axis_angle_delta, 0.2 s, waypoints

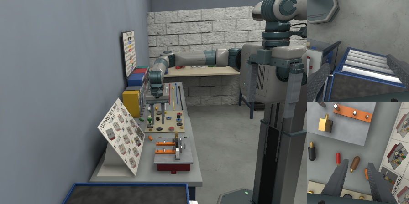R 637 -150 156, 1 0 -100, 96 -27 0, 43. L 510 492 449, 0 0 -100, 0 100 0, 128. Base. Camera 994 969 684, -27 -91 -33, -95 30 -5

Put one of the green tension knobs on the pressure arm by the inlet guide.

right position: -0.2 -2.2 -0.4; rotation: -0.02 0.03 1.00 19.0
left position: 0.0 0.0 0.0; rotation: 0.66 -0.68 0.31 0.1
base: 0.0 0.0 0.0
